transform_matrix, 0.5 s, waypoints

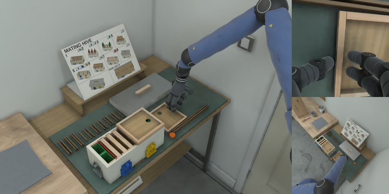R 99 -978 53, 15 5 -99, 95 26 16, 21, tips 0 -23 177, 15 21 178, -15 21 178. Base. Camera 818 -18 1189, -36 -65 -66, -87 49 -1
matrix: -0.264 0.952 0.152 0.099 0.964 0.260 0.048 -0.978 0.006 0.160 -0.987 0.053; gripper: 0.021; thumb: 0.000 -0.023 0.177; index: 0.015 0.021 0.178; middle: -0.015 0.021 0.178
base: 0.000 0.000 0.000

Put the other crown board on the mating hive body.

matrix: -0.265 0.952 0.153 0.099 0.964 0.260 0.048 -0.978 0.006 0.160 -0.987 0.038; gripper: 0.022; middle: -0.015 0.022 0.178
